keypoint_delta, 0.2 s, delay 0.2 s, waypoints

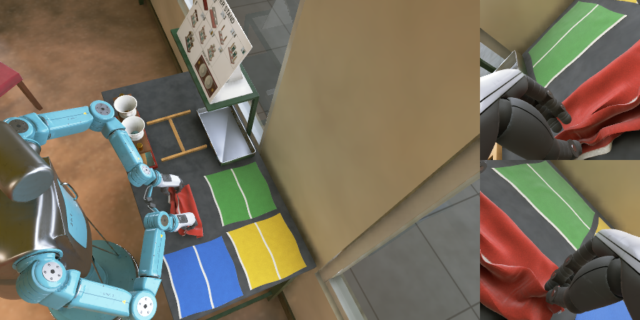R -67 1451 518, 1 100 0, 92 -1 39, 0, tips 13 43 124, 21 51 125, 4 54 124. L -132 1449 669, 3 100 1, -92 3 -39, 22, tips 15 -27 125, 21 -64 126, 4 -64 126. Base. Camera 1500, 9 86 50, 99 -10 0

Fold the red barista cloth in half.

R500500500t506531484i498479490m501493496 L509500503508500507490501500t499498499i500502499m500501499 B500500500
